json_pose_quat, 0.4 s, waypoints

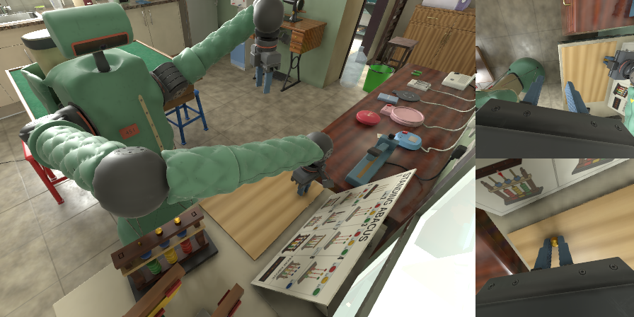R 777 184 27, 0 0 -100, -32 -95 0, 14. L 527 281 311, 0 0 -100, 86 -50 0, 44. Camera 877 -355 675, -41 58 -70, 81 58 0
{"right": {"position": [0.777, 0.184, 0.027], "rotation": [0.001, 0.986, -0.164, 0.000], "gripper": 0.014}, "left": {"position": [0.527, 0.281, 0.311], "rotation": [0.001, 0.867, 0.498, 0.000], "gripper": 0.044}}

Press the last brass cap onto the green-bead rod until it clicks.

{"right": {"position": [0.768, 0.166, 0.094], "rotation": [0.000, 0.986, -0.164, 0.001], "gripper": 0.000}, "left": {"position": [0.526, 0.281, 0.311]}}
